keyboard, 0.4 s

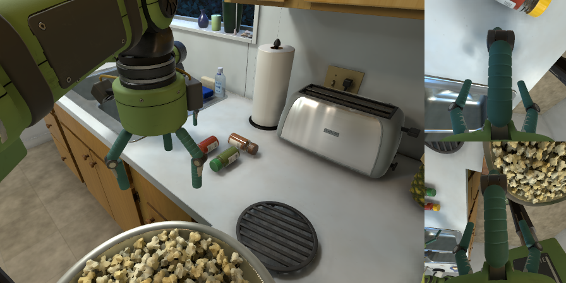R -74 248 273, 0 100 0, 2 0 -100, 102. L -112 430 730, 2 99 -11, 7 -11 -99, 102. Camera 503, 0 57 82, 100 1 0

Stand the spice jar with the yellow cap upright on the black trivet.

L> d39 f7 s41 i6 e9 l2
